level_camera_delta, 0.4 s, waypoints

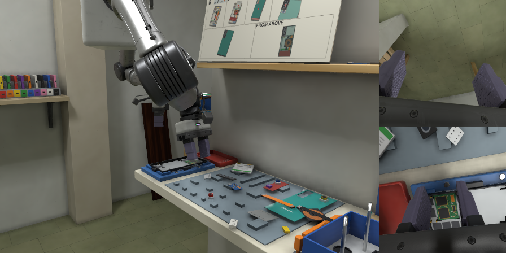R 29 268 876, 20 94 -28, -80 0 -60, 37. L -138 265 1356, 0 100 0, -11 0 99, 94. Base. Camera 314, 0 21 98, 100 -1 0

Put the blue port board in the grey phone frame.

R502494498502504499500 L500500500 B500500500
